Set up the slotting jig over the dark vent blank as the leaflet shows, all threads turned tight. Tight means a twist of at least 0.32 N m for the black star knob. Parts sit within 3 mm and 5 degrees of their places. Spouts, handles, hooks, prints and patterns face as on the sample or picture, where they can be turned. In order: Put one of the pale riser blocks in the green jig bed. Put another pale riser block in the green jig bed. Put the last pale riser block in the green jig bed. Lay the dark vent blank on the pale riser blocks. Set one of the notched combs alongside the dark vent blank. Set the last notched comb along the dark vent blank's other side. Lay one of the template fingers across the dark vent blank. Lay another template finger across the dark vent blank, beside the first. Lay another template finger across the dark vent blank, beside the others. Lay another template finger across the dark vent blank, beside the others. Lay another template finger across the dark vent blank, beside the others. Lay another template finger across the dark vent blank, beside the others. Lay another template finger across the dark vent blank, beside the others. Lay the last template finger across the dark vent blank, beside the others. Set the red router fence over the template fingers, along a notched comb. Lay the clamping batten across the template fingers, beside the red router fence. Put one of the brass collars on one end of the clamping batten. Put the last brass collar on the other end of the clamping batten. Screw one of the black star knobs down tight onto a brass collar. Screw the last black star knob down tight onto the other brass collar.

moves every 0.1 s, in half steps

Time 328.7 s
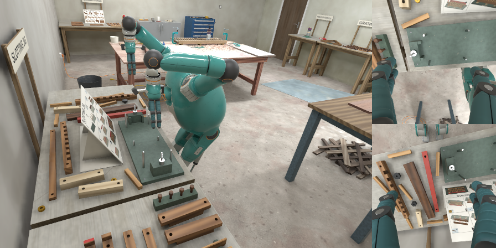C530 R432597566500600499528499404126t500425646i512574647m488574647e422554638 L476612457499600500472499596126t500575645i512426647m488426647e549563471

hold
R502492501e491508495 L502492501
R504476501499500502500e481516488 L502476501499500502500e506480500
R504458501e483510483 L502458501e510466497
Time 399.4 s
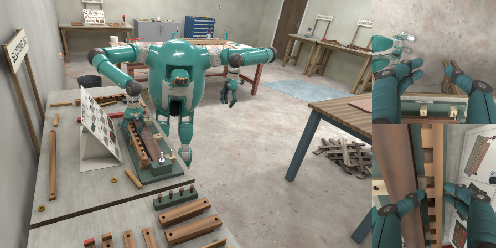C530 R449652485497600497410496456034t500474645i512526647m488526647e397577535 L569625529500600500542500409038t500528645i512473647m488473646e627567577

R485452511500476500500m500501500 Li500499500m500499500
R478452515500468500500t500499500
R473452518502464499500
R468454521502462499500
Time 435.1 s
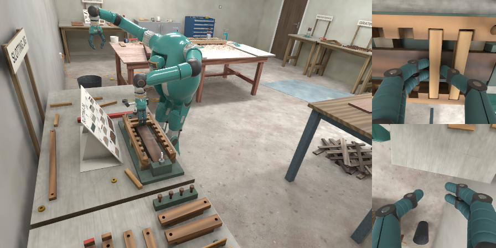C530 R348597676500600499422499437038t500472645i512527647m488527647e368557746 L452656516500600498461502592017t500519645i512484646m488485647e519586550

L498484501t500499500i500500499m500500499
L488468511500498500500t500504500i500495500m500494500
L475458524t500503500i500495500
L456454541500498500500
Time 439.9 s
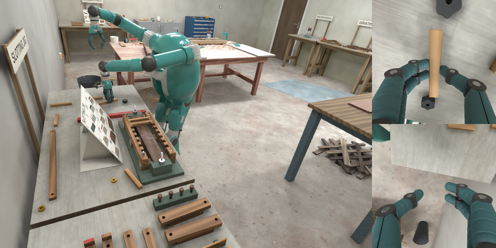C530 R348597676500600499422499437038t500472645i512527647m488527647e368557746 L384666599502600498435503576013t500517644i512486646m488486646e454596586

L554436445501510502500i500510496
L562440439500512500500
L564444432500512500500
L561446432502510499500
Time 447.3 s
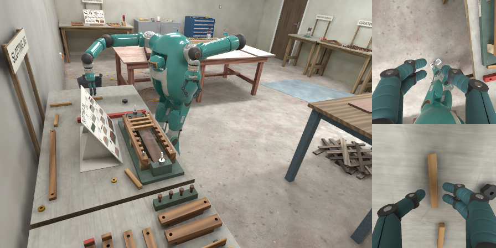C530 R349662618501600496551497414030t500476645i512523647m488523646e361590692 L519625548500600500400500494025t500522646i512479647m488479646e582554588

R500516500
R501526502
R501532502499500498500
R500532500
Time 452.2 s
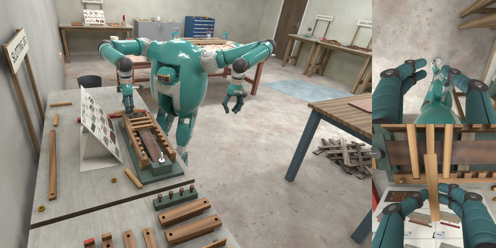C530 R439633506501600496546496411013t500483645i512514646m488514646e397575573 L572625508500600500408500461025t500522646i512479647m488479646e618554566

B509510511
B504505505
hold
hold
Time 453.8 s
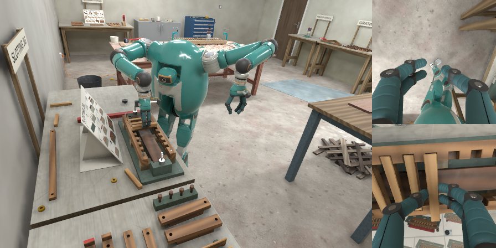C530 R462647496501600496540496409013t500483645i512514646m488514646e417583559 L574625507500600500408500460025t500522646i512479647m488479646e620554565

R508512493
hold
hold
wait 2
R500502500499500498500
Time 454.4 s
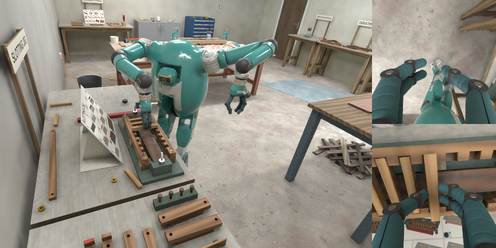C530 R462648495501600496540496409013t500483645i512514646m488514646e418584559 L574625507500600500408500460025t500522646i512479647m488479646e620554565

R499504502
R497506505501502498500
R497508505501502498500
R499512502
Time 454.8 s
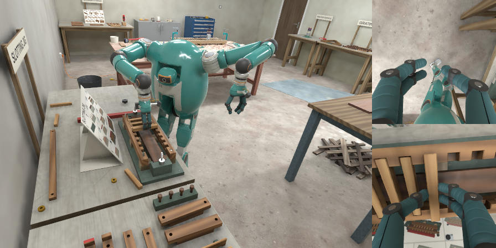C530 R462649496503600496539495408013t500483645i512514646m488514646e417585559 L574625507500600500408500460025t500522646i512479647m488479646e620554565

R500514500
R500518500e502504499
R500522500e502504499
R500518500
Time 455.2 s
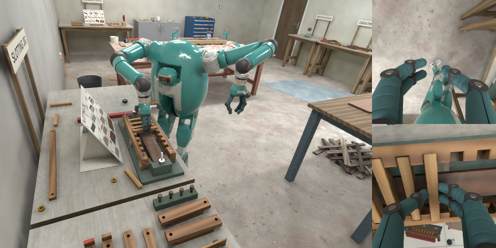C530 R462653496503600496539495408013t500483645i512514646m488514646e417586559 L574625507500600500408500460025t500522646i512479647m488479646e620554565

R500512500
hold
hold
hold
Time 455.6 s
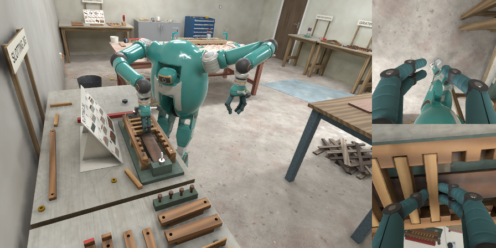C530 R462655496503600496539495408013t500483645i512514646m488514646e417587559 L574625507500600500408500460025t500522646i512479647m488479646e620554565

E492500
E468500
E436499
Ri500488496 E407499
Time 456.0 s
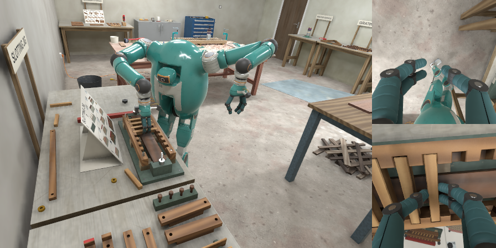C530 R462655496503600496539495408013t500483645i512514646m488514646e417587559 L574625507500600500408500460025t500522646i512479647m488479646e620554565

R500500500 E394499
E401500
E427500
hold
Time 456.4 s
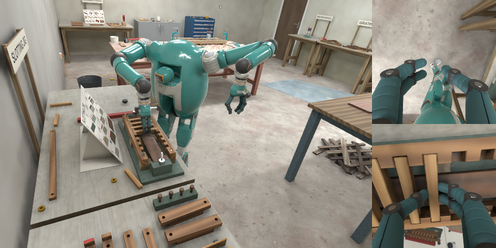C530 R462655496503600496539495408013t500483645i512514647m488514646e417587559 L574625507500600500408500460025t500522646i512479647m488479646e620554565

hold
hold
hold
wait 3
R500502500t500508497i500494498m500494498
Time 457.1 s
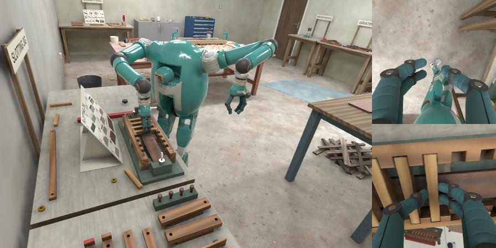C530 R462655496503600496539495408013t500483645i512514647m488514646e417587559 L574625507500600500408500460025t500522646i512479647m488479646e620554565

Rt500499500i500499500m500499500
R501502498t500498500i500502500m500502500
R501500498t500497500i500503500m500503500
R501494498t500497500i500504500m500504500
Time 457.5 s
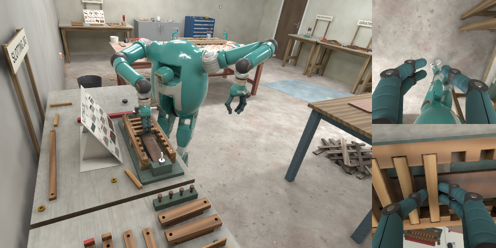C530 R462655496503600496539495408018t500481645i512515647m488516646e418587559 L574625507500600500408500460025t500522646i512479647m488479646e620554565

R499486502t500501500i500501500m500501500
R490472512t500496500i500507500m500505500
R480462528t500497500m500505500
R462458546
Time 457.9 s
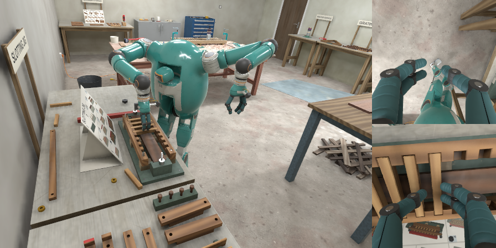C530 R460649499503600496539495408025t500478645i512520647m488520646e413584561 L574625507500600500408500460025t500522646i512479647m488479646e620554565

R447460565
R435468576
R428476578e411476559
R424484577e416478565
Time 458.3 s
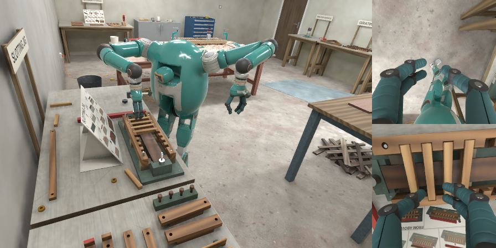C530 R447642514503600495539494408029t500476645i512523647m488522646e394579571 L574625507500600500408500460025t500522646i512479647m488479646e620554565

R422488576e419482571
R419492574
R417494569502498501500
R416496568
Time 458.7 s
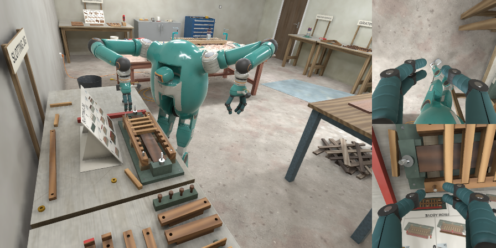C530 R431640528503600495539494408029t500476645i512523647m488523646e377576587 L574625507500600500408500460025t500522646i512479647m488479646e620554565

R413500568
R413504566
R413506563e460488594
R409508560502498501500
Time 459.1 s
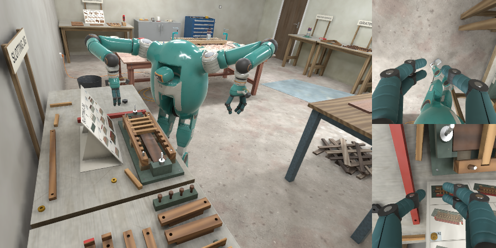C530 R413641543502600495540495409029t500476645i512523647m488523646e366574608 L574625507500600500408500460025t500522646i512479647m488479646e620554565

R408508559
R409512558
R408512556500498500500
R405514554
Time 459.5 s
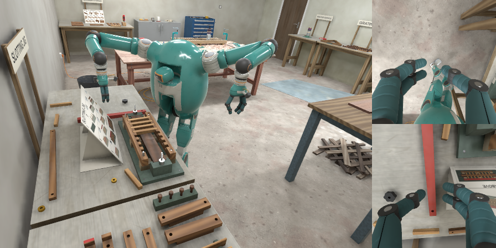C530 R390643557502600496541495409029t500476645i512523647m488523646e361573628 L574625507500600500408500460025t500522646i512479647m488479646e620554565

R404516551
R405518549502498501500
R404520548
R402520547e506486543
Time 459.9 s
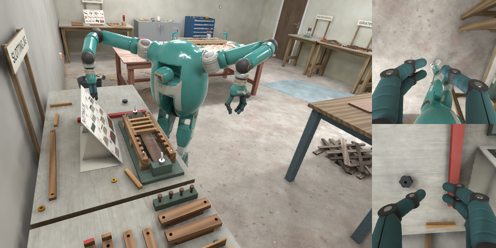C530 R369647568502600496543495410029t500476645i512523647m488523646e361572643 L574625507500600500408500460025t500522646i512479647m488479646e620554565

R402520544500498500500e505492535
R402520538e503502525
R402524538e502504517
R400524537502498501500
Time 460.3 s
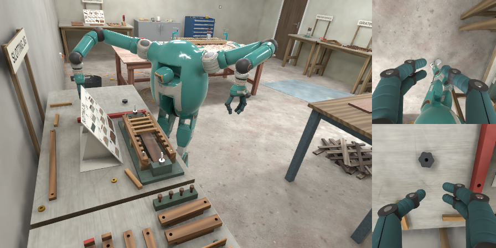C530 R351651576502600496543495410029t500476645i512523647m488523646e362571649 L574625507500600500408500460025t500522646i512479647m488479646e620554565

R401524536
R401526533
R398526530499498502500
R402526526
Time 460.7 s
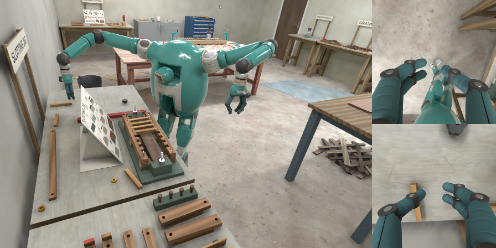C530 R326657584502600496545496411029t500476645i512523647m488523646e361575647 L574625507500600500408500460025t500522646i512479647m488479646e620554565

R410524522
R428520516
R446516510
R467512506
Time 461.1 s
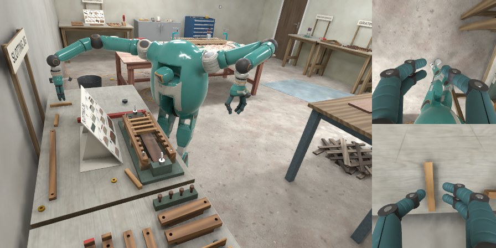C530 R311661588503600496545495411029t500476645i512523647m488523646e360582640 L574625507500600500408500460025t500522646i512479647m488479646e620554565

R483508502
R493504499
hold
R499500502
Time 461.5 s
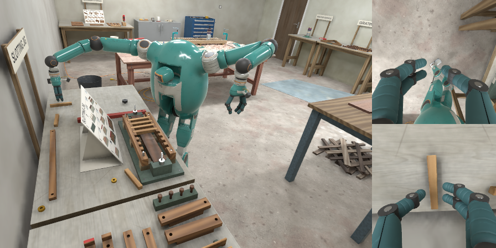C530 R308663588502600496545496411029t500476645i512523647m488523646e360584638 L574625507500600500408500460025t500522646i512479647m488479646e620554565

hold
hold
hold
R500506500502498501500
R500514500
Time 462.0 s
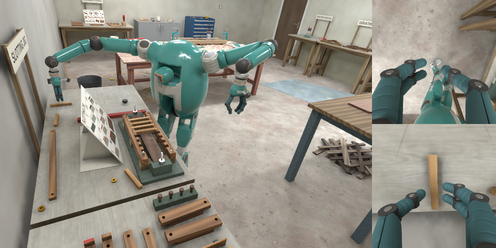C530 R307663588501600496545496411029t500476645i512523647m488523646e360584638 L574625507500600500408500460025t500522646i512479647m488479646e620554565

R500526497
R498532499
R500532500
R500526500t500504500i500495500m500496500e502506491
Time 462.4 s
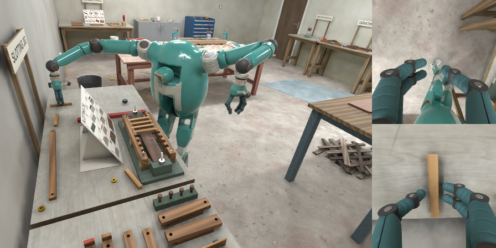C530 R307670588501600497546496411029t500476645i512523647m488523646e360587637 L574625507500600500408500460025t500522646i512479647m488479646e620554565

R500518500i500494500
R501510498t500505500m500495500
Rt500504500i500494499m500495500
Rt500504500i500494499m500495500
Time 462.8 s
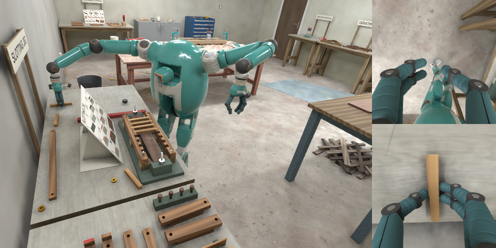C530 R307672588501600497546497411018t500482645i512517647m488517646e360588635 L574625507500600500408500460025t500522646i512479647m488479646e620554565

Rt500504500i500494500m500495500
Rt500499500i500499500m500495500
Rt500503499i500498499m500498499
Rt500510496i500493497m500494497
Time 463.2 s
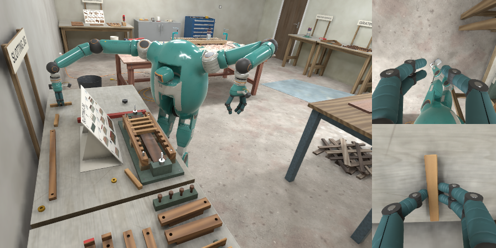C530 R307672588501600497546497411016t500481646i512515647m488515647e360588635 L574625507500600500408500460025t500522646i512479647m488479646e620554565

R500498500t500517493i500489495m500491496
R508490499t500517493m500490496
R521478496i500488496m500489496
R545464493499502502500
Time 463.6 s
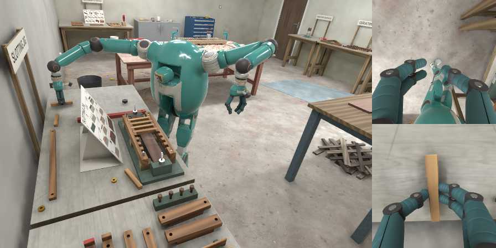C530 R311669588501600497546497411013t500484645i512514646m488515646e360585638 L574625507500600500408500460025t500522646i512479647m488479646e620554565

R567456490
R585452487i500488495
R595452482501502498500
R597456479
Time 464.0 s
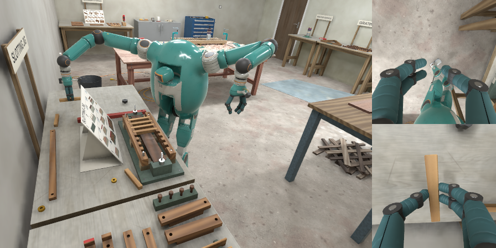C530 R329658584500600497544497410013t500484645i512514646m488515646e361575648 L574625507500600500408500460025t500522646i512479647m488479646e620554565

R596458478
R597458476
R597458473
R598462472
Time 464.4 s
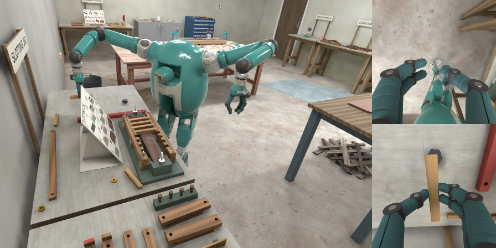C530 R348651580500600497544497410013t500484645i512514646m488515646e363570651 L574625507500600500408500460025t500522646i512479647m488479646e620554565

R598462469500502500500
R596464465e498492477
R596464462e497492466
R594466461500500497500e496498458
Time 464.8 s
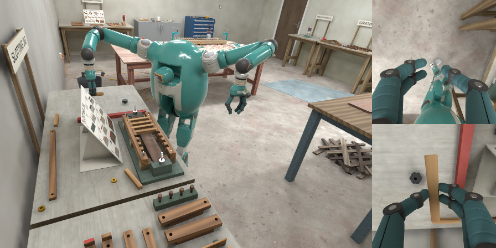C530 R371642572500600497543497410013t500484645i512514646m488515646e363568647 L574625507500600500408500460025t500522646i512479647m488479646e620554565

R594470458e495502449
R595472453e497500438
R593476452
R591474448
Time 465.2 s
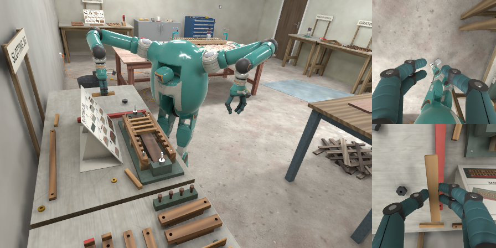C530 R392636561501600496543496410013t500484645i512514646m488515646e362569634 L574625507500600500408500460025t500522646i512479647m488479646e620554565

R593478447
R591482442
R588486440
R587488437
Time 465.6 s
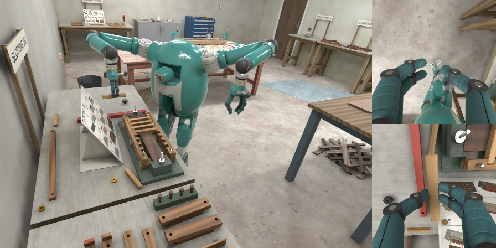C530 R411632549501600497543497410013t500484645i512514646m488515646e365570613 L574625507500600500408500460025t500522646i512479647m488479646e620554565

R587492434e540498401
R584496432
R581500429
R578504427498502499500
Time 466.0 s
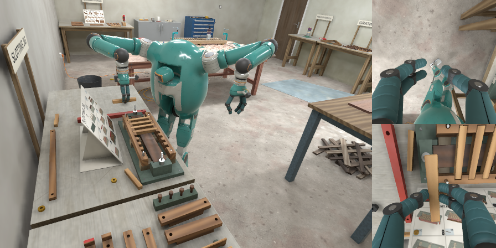C530 R427631536501600497543497410013t500484645i512514646m488515646e375571592 L574625507500600500408500460025t500522646i512479647m488479646e620554565

R578508424
R573512423
R572516422500500500500e578510427
R567522421e583510433
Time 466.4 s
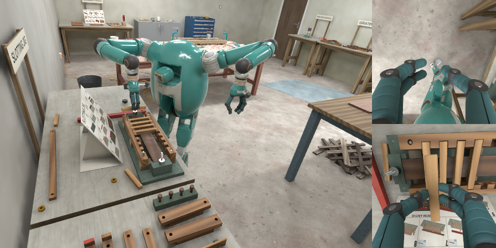C530 R445634517501600497542497409013t500484645i512514646m488515646e391574574 L574625507500600500408500460025t500522646i512479647m488479646e620554565

R567526418498502499500
R563530417
R557534417
R552536421497502500500
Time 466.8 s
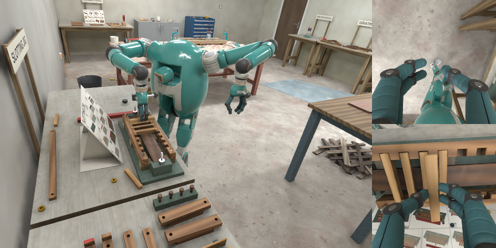C530 R459641499502600498541497409013t500484645i512514646m488515646e411579562 L574625507500600500408500460025t500522646i512479647m488479646e620554565

R545536429
R534532443
R521526458
R512518473
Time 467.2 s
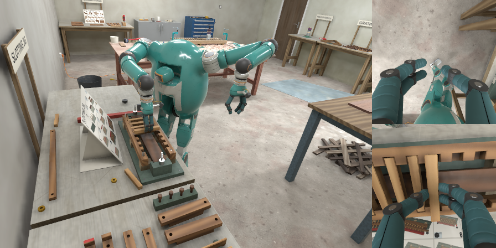C530 R465647489502600497541497409013t500484645i512514646m488515646e430584556 L574625507500600500408500460025t500522646i512479647m488479646e620554565

R506510487500502500500
R501504496
hold
hold
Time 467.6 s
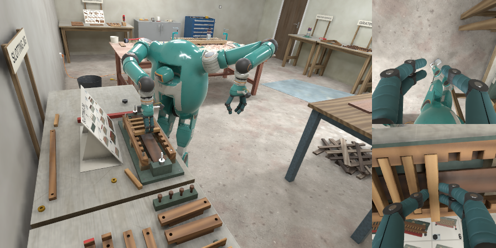C530 R466648487502600497540497408013t500484645i512514646m488515646e433586556 L574625507500600500408500460025t500522646i512479647m488479646e620554565

hold
R500502500
R500504500
R500506500500498500500
R502506501
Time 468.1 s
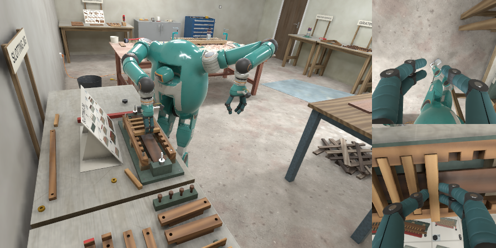C530 R466649487502600497540497409013t500484645i512514646m488515646e433586556 L574625507500600500408500460025t500522646i512479647m488479646e620554565

R502510501
R500514500498500499500
R500518500
R500520500
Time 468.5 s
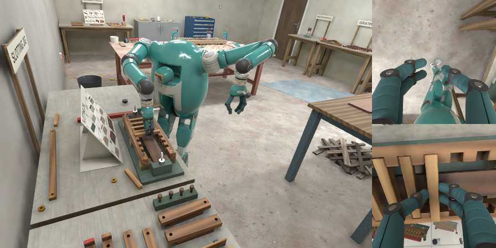C530 R466651487502600497541496409013t500484645i512514646m488515646e432588556 L574625507500600500408500460025t500522646i512479647m488479646e620554565

R500518500
R500512500
hold
R500502500
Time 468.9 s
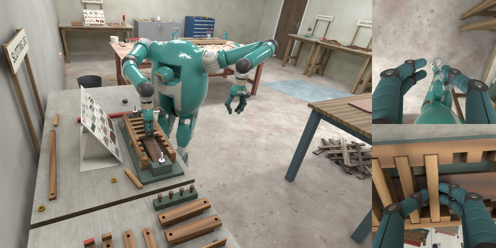C530 R466655487502600496541496409013t500484645i512514646m488515646e433589556 L574625507500600500408500460025t500522646i512479647m488479646e620554565

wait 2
Rt500507497i500493497m500494498
R500502500t500499500i500499500m500499500
Rt500498500i500501500m500502500
R500500497t500498500i500503500m500503500
R500496497t500497500i500504500m500504500
R498486499t500501500i500501500m500501500
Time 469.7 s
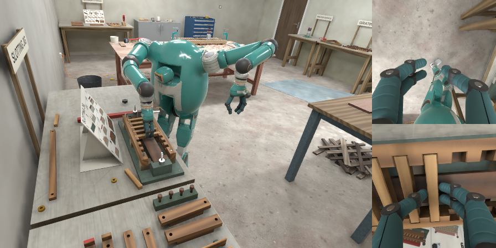C530 R466654487502600497541496409019t500481645i512517646m488517646e433589556 L574625507500600500408500460025t500522646i512479647m488479646e620554565

R488468506500504500500t500495500i500506500m500505500
R474452513500510500500t500496500e458464504
R452440520500516500500e434454511
R436434525500522500500m500503500
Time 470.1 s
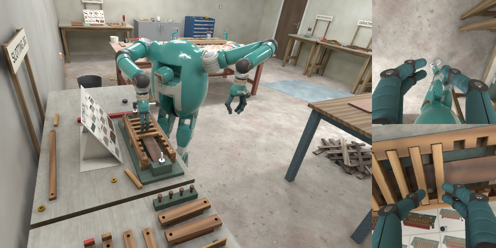C530 R458643490502600496532495405028t500476645i512522646m488522646e425582557 L574625507500600500408500460025t500522646i512479647m488479646e620554565

R425432529500526500500
R419432530502528501500
R417432525503530500500
R416434524501532498500
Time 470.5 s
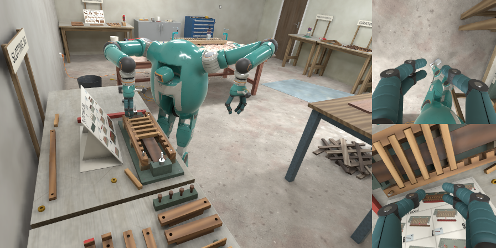C530 R441628496501600496511496401030t500476645i512523646m488523646e408574563 L574625507500600500408500460025t500522646i512479647m488479646e620554565

R414436523500532500500e442460536
R413440522502532501500e451460535
R411440520502534501500e458466536
R410442519500534500500e461472535
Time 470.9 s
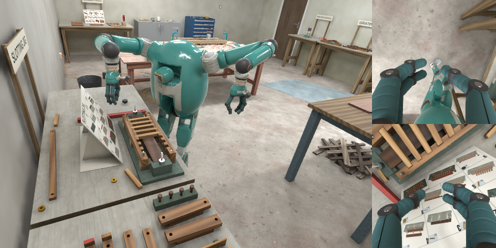C530 R424617500500600496489496401030t500476645i512523646m488523646e396566571 L574625507500600500408500460025t500522646i512479647m488479646e620554565

R408444518500534500500e467474535
R404454520502536501500e469478532
R404456520500536500500
R401462520500536500500
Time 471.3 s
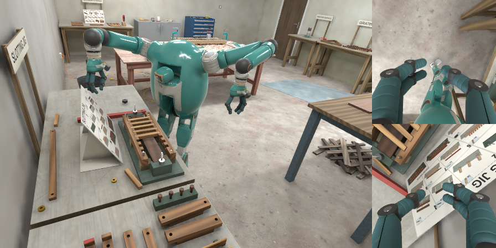C530 R401605505499600496460496408030t500476645i512523646m488523646e389561579 L574625507500600500408500460025t500522646i512479647m488479646e620554565

R399468523500536500500
R397478525502536501500
R395490528502536501500
R396498529500534503500e477498528
